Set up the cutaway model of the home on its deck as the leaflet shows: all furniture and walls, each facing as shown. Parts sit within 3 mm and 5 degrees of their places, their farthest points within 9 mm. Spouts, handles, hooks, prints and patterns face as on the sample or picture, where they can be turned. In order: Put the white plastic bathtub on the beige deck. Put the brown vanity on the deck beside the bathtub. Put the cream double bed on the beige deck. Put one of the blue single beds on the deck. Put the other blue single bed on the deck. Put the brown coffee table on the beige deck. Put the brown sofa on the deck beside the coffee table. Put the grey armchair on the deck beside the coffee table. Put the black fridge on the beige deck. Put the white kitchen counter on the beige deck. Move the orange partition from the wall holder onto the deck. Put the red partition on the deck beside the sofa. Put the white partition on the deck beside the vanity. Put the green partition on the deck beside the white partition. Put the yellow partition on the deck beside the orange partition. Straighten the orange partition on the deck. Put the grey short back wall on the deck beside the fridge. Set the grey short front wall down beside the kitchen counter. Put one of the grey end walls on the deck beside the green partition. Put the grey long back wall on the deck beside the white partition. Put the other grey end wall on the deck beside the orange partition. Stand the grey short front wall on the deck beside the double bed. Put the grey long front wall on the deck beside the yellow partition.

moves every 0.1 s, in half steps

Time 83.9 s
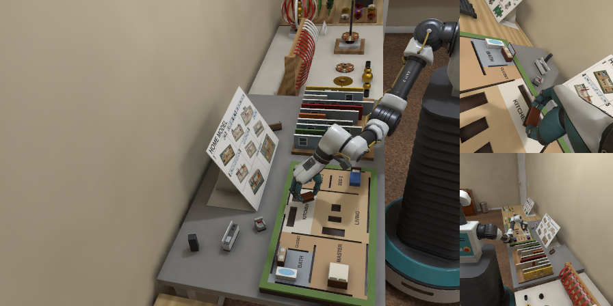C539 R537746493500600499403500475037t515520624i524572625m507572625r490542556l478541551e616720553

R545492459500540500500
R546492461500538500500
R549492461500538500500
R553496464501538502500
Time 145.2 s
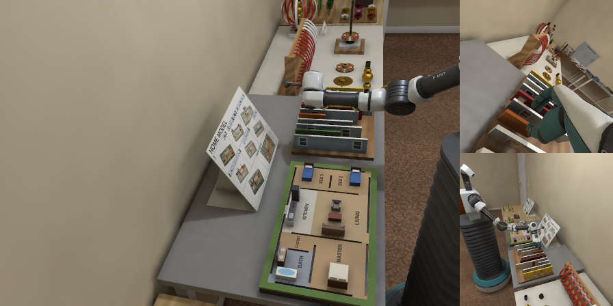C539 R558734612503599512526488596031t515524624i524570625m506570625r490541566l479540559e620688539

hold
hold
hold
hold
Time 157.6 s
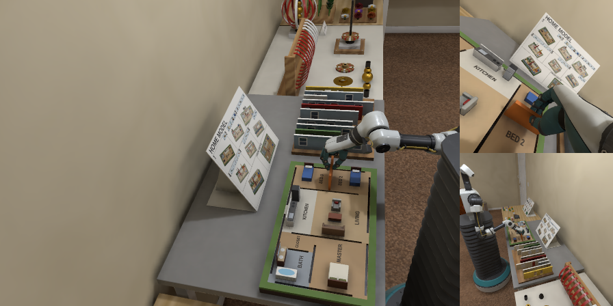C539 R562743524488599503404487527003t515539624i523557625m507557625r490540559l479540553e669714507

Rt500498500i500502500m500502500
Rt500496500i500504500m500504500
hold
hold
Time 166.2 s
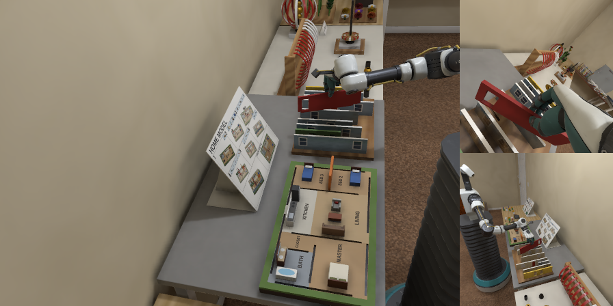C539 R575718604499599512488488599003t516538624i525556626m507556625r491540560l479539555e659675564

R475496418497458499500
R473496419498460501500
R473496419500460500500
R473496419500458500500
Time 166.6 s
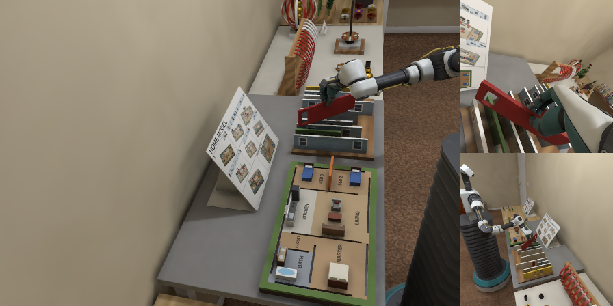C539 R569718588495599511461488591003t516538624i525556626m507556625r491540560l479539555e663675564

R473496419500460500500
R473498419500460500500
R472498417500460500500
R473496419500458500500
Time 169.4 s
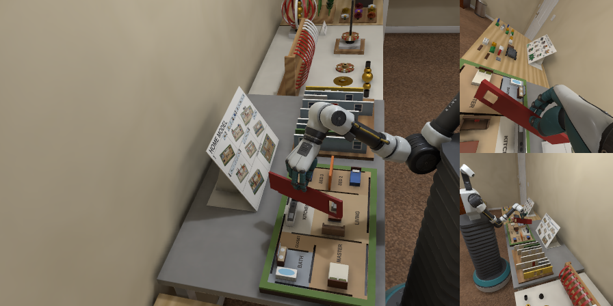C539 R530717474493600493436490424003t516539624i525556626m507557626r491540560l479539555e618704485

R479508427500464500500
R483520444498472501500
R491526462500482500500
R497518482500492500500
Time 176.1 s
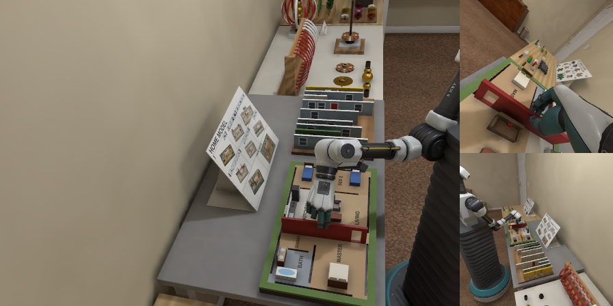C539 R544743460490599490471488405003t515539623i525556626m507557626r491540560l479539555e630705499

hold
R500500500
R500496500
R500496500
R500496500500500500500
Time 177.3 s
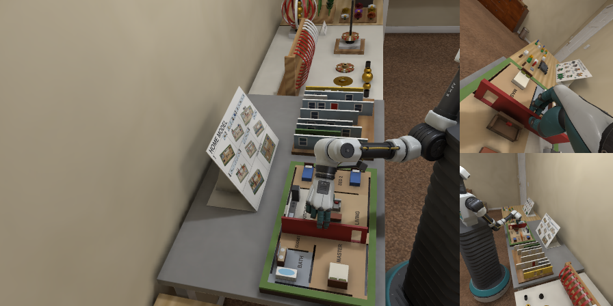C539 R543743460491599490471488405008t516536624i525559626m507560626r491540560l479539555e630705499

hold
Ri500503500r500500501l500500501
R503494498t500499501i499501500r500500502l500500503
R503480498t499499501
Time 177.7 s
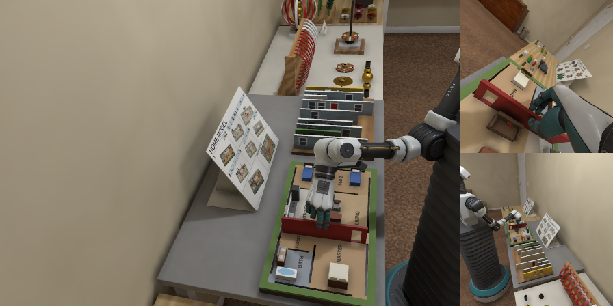C539 R543742460491599490471488405014t516534624i524562626m507562626r491540562l479539557e630705499

R504462502500502500500t499499500m499499499r500500502l500500503
R506450523500512500500r500500502
R510450546500522500500t500499500l500500502
R512464567499532498500r500500502
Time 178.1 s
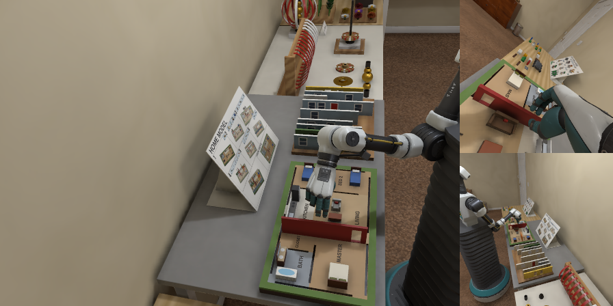C539 R544733466490599491461487409014t515533624i524562626m506561625r491540564l479539559e632706500

R513482579499536498500
R511494582500540500500
R513498581500540500500
R513498581500540500500
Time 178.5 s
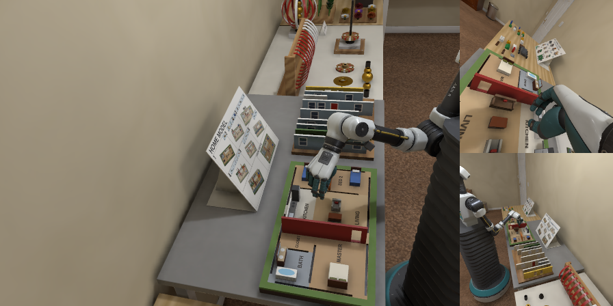C539 R547732484488599493437487423014t515532624i524562626m506561625r491540565l479539560e639711511

R513498581500538500500
R511498580502538499500
R513500581502538499500
R511498582500540500500
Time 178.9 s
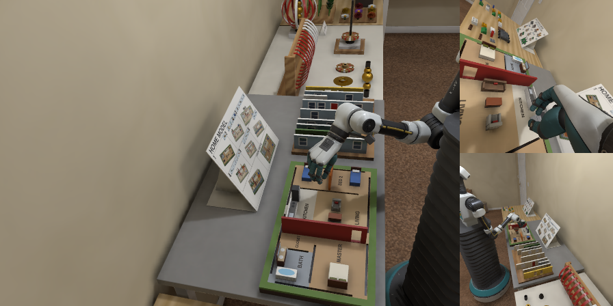C539 R549732501487599497418488443014t515532624i524562626m506561625r491540565l479539560e647713523

R511498580500540500500
R511498580500540500500
R511500580500538500500
R511498580500538500500
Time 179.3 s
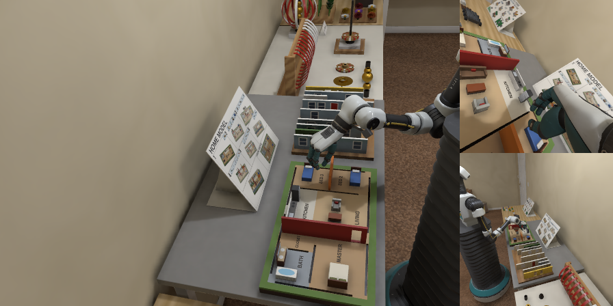C539 R551733518487599500406487468014t515532624i524562626m506561625r491540565l479539560e653713537

R511498582500540500500
R511498582500540500500
R509498576500538500500
R506498547500524500500
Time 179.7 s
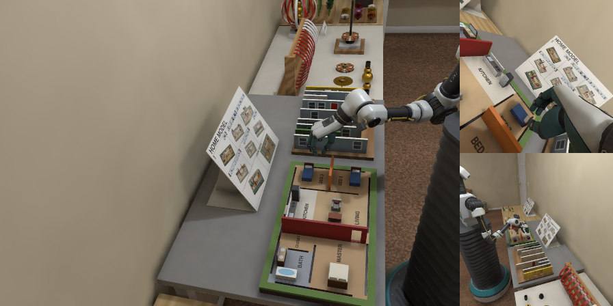C539 R553733534487599502401487494014t515532624i524562626m506561625r491540565l479539560e658710551

hold
R502498499
hold
hold
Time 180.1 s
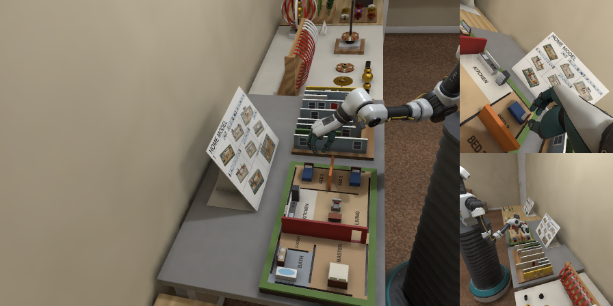C539 R553733535487599503401487496014t515532624i524562626m506561625r491540565l479539560e659709553

hold
hold
R499500498
hold
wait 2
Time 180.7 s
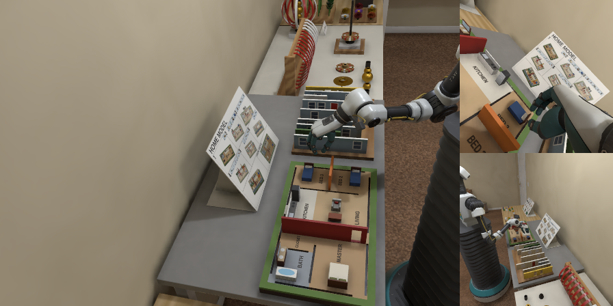C539 R553733535487599503401487496014t515532624i524562626m506561625r491540565l479539560e659709553

R503498529500516500500
R507498563500532500500
R511498582500540500500
R512498584500540500500
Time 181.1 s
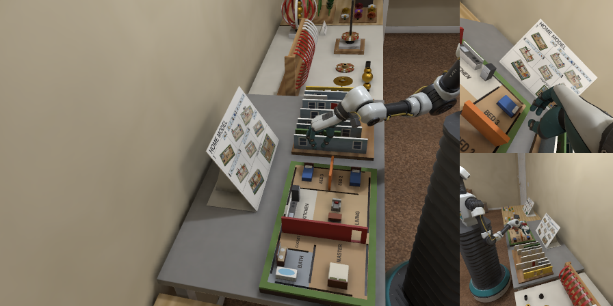C539 R554733546488599505402487513014t515532624i524562626m506561625r491540565l479539560e660705561

R511498582500540500500
R510498581500540500500
R510498581500540500500
R510498581500540500500
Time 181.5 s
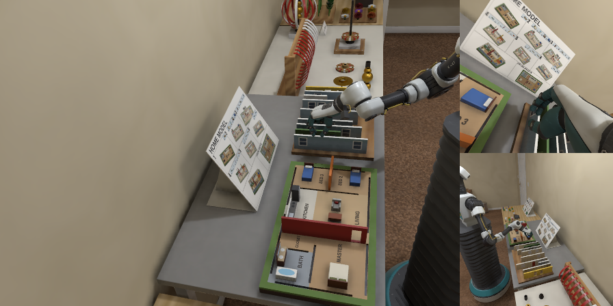C539 R557733563489599507409487540014t515532624i524562626m506561625r491540565l479539560e661696574

R510498581500540500500
R509498579500540500500
R508498582500540500500
R509498584500540500500
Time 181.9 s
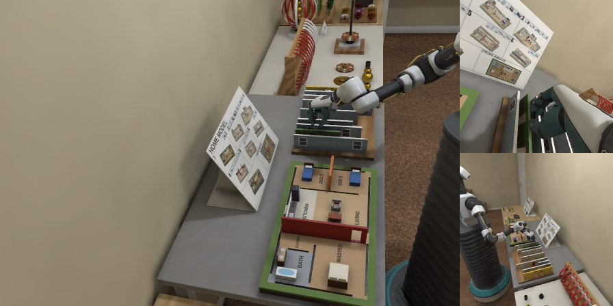C539 R559733581492599509424488564014t515532624i524562626m506561625r491540565l479539560e660686584

R510498581500540500500
R510498581500540500500
R510496581500540500500
R510496581501538502500
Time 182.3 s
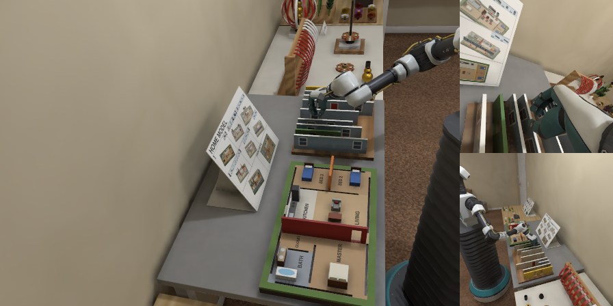C539 R561734598494599511445488583014t515532624i524562626m506561625r491540565l479539560e656678590

R510496581501538502500
R510498581500540500500
R510496581500540500500
R510498581500540500500
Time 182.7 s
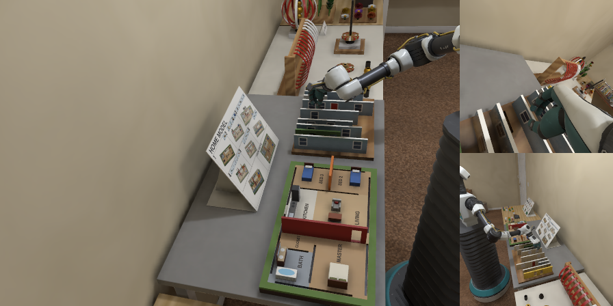C539 R563734615497599511471488595014t515532624i524562626m506561625r491540565l479539560e653674592

R510496581500540500500
R510496581500540500500
R511496582503538501500
R511498582503538501500
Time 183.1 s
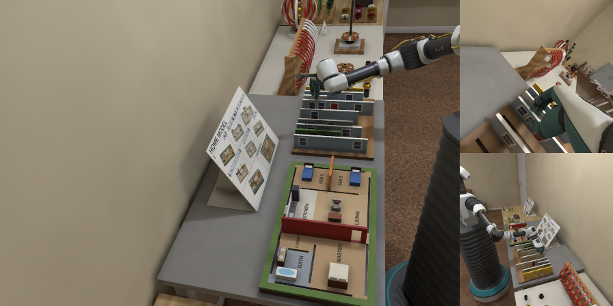C539 R565734633500599512498488599014t515532624i524562626m506561625r491540565l479539560e646677588

R510502578503538501500
R509510572501536502500
R508520553501526502500
R506526533502516499500
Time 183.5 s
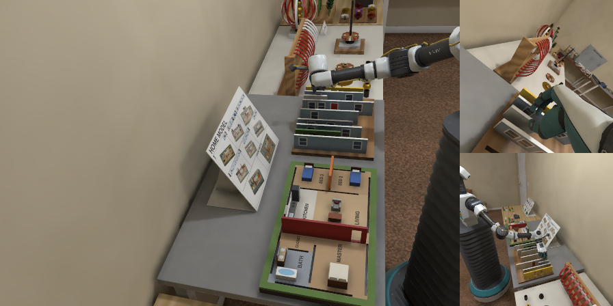C539 R567736648502599511522489597014t515532624i524562626m506561625r491540565l479539560e633681581

R505518514502508499500
hold
hold
hold
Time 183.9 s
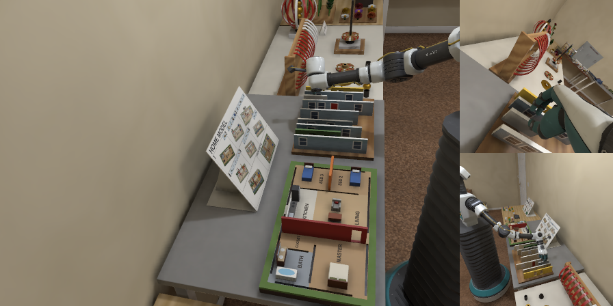C539 R567739650503599511526488596014t515532624i524562626m506561625r491540565l479539560e629681578

hold
hold
R502494496
R504492495
hold
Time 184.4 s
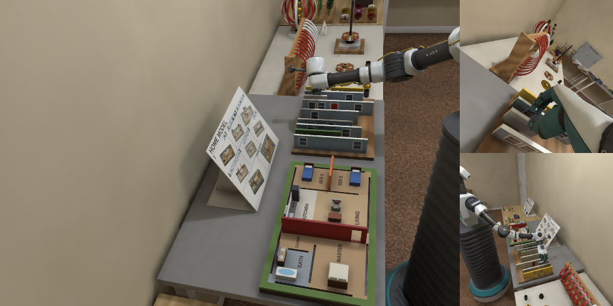C539 R567739650503599512526488596014t515532624i524562626m506561625r491540565l479539560e629681578

hold
R502496496
hold
R502502496
R505514497
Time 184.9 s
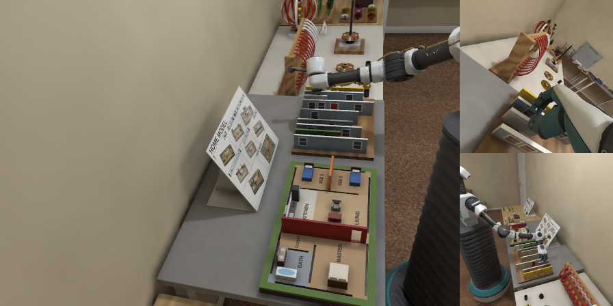C539 R567739650503599512526488596014t515532624i524562626m506561625r491540565l479539560e629682578

R505524497500502500500
R504526495
R502522496
R502516496
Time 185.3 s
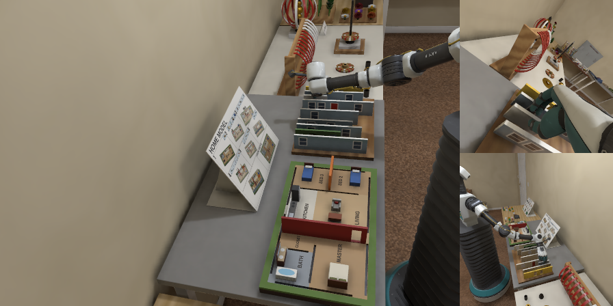C539 R568745649503599511527488596014t515532624i524562626m506561625r491540565l479539560e626683574

R502508496
hold
hold
hold
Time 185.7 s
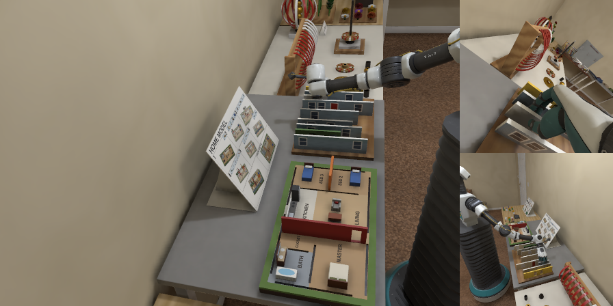C539 R568747649503599512527488596014t515532624i524562626m506561625r491540565l479539560e625683573

R503496498t500505500i500494499m500496500
R504496499
Ri500495500m500496500
R503494498t501507498i499497499m500498499l500500499
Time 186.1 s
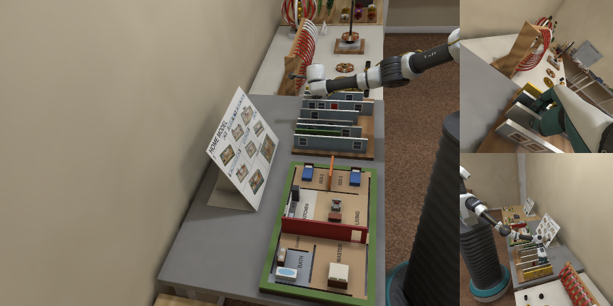C539 R568747650503599512527488596006t515536625i524557626m506557625r491540565l479539560e625683573

Rt502517494i498493497m500494497r499501498l500500497
Rt503522491i498490496m500491495r500500497
Rt502518492r500500497l501500497
Rt502518493m499491496r500500497
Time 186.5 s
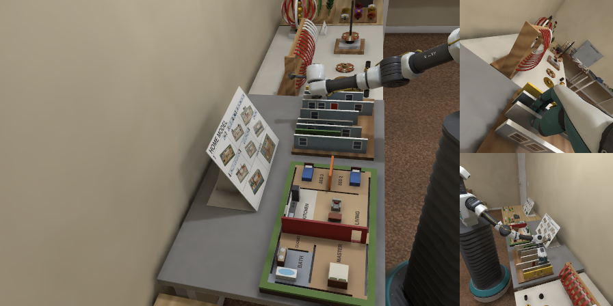C539 R568747650503599512527488596003t515539623i524556625m507557624r490540562l479539556e625683573

Rt501516493r500500497l501501498
Rt502516494m499492497r500500497l500501498
Ri498491497m500493497r500500497l500500498
R505494497t502516494i498492497l500500498
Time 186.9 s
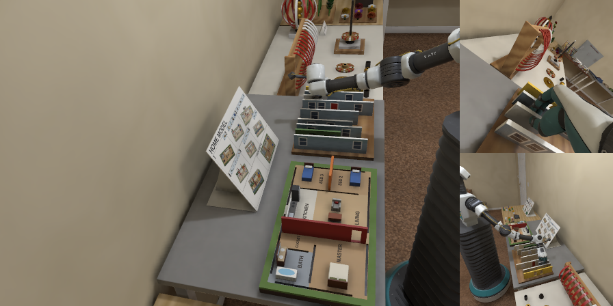C539 R568747650503599512527488596003t515538624i524556625m506556625r491540559l479540554e625683573

Rt501515495r500501498l500501498
Rt501514495i499493497m499494497
Rt501513495r499501498l500501499
Rt501513496i499494498m499495498r499501499l500501499
Rt501512496
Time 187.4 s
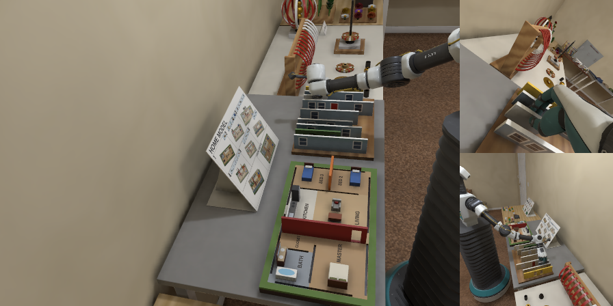C539 R568747650503599512527488596003t515538624i524556625m506556625r490541557l478541552e625683573

Rt504522491
R504494495
Rm500494497
Ri498491497
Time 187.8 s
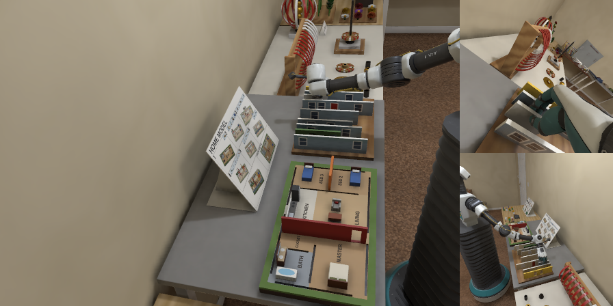C539 R568747650503599512527488596003t516540623i524558626m506558625r490542557l478542551e625683573

Rt503519492
hold
hold
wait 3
R503474498
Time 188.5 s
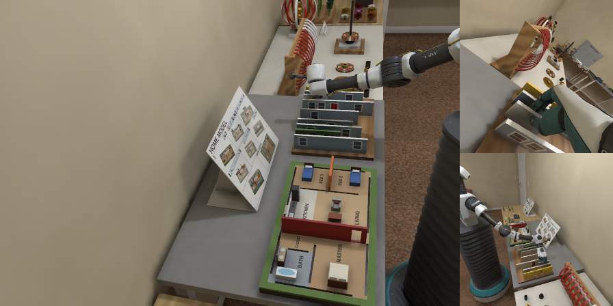C539 R568747650503599512527488596003t516540623i524558626m506558625r490542557l478542551e625683573

R503450498
R503418498
R501402494500498500500
R489392484500490500500
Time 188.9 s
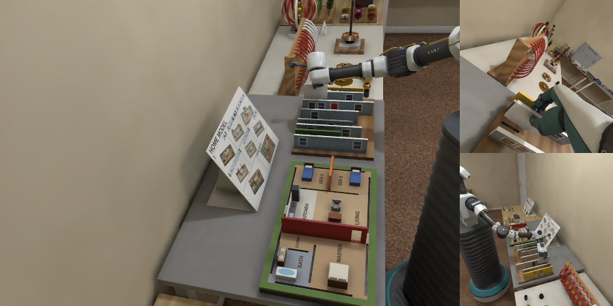C539 R567731649503599512525488596003t516540623i524558626m506558625r490542557l478542551e633679581

R474400469499480498500
R458428454499470498500
R446460443500464500500
R441484436500460500500
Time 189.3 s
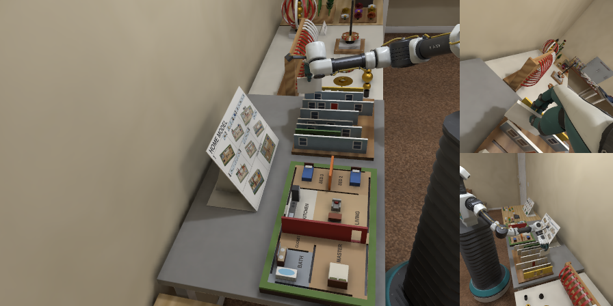C539 R558719640501599513504487599003t516540623i524558626m506558625r490542557l478542551e636674587

R441492432500460500500
R442496431500460500500
R443498428501460502500
R445496424501460502500
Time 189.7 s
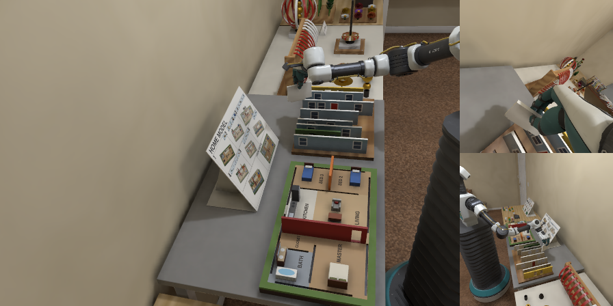C539 R546719626497599513476487596003t516540623i524558626m506558625r490542557l478542551e634679582

R445496421500460500500
R447496420500460500500
R446498416501458502500
R451498415501460502500
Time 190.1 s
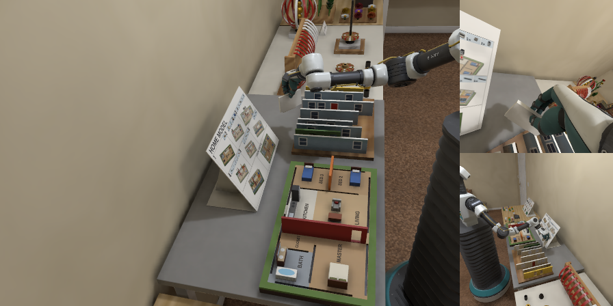C539 R534719610494599512449487585003t516540623i524558626m506558625r490542557l478542551e631685575

R453496411500460500500
R455496410500460500500
R457496406498460501500
R458496405499460503500
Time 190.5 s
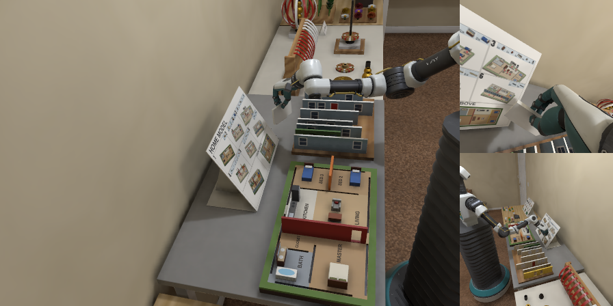C539 R525718591491599509428487568003t516540623i524558626m506558625r490542557l478542551e627690567

R462498402501460502500
R463496401501460502500
R468496401500460500500
R470496397498460501500
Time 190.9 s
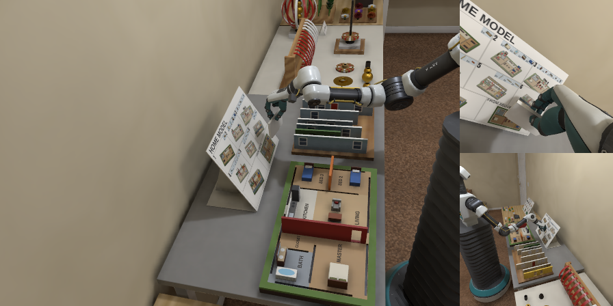C539 R517719571488599507411486544003t516540623i524558626m506558625r490542557l478542551e623695556

R474496406498464501500
R484496438500476500500
R496496476
hold
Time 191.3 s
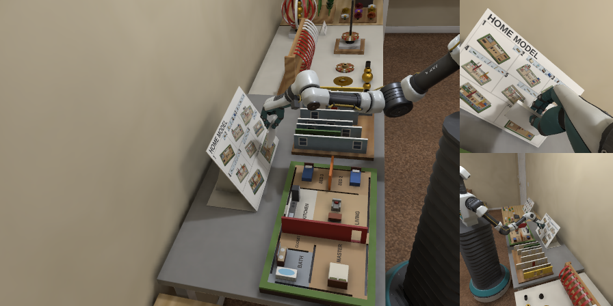C539 R513719560487599505406486531003t516540623i524558626m506558625r490542557l478542551e620696549

R504496502498500501500
hold
R503496498
R497496475500492500500
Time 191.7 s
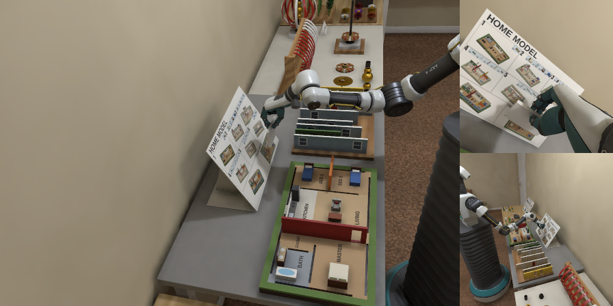C539 R513719560487599504406486531003t516540623i524558626m506558625r490542557l478542551e620696550

R490496436501476502500
R483496405501464502500
R482496393500460500500
R486494393500460500500
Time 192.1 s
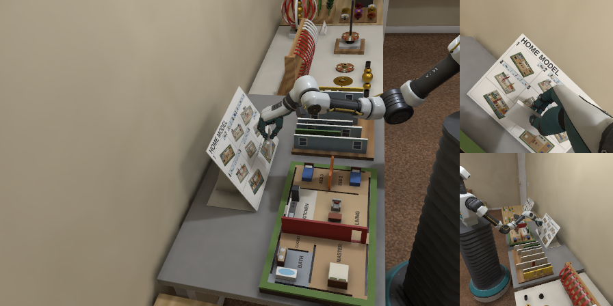C539 R510719542486599502401486507003t516540623i524558626m506558625r490542557l478542551e617698541

R490496395500460500500
R494496397498460501500
R496496396498460501500
R500496398498460501500
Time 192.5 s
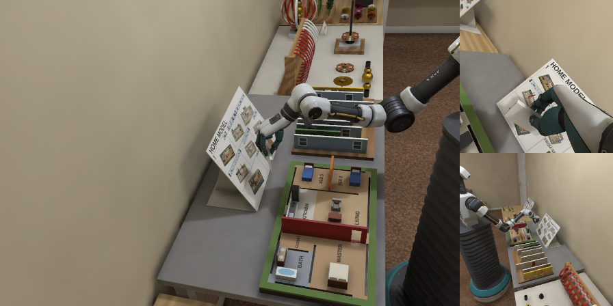C539 R508719520486599497403486479003t516540623i524558626m506558625r490542557l478542551e614698530

R503496398501460502500
R505496399501460502500
R508496399498460501500
R510496403498460501500
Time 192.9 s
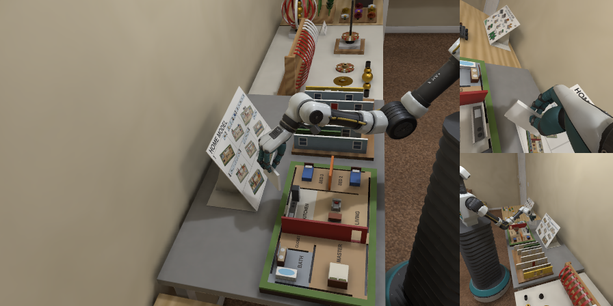C539 R509719500486599493413485452003t516540623i524558626m506558625r490542557l478542551e612696520

R514496405498460501500
R517496408500462500500
R519496409500460500500
R521496410498460501500
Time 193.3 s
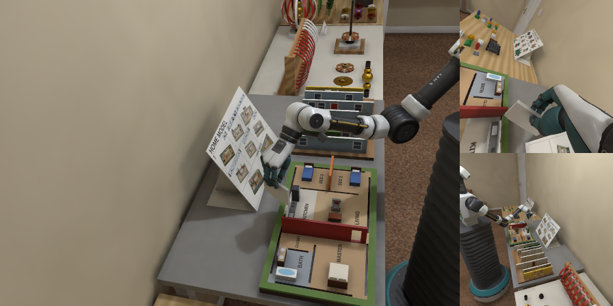C539 R512719481489599490430485430003t516540623i524558626m506558625r490542557l478542551e609694511

R524496412498460501500
R526496414500460500500
R526494419500460500500
R529502422499460498500
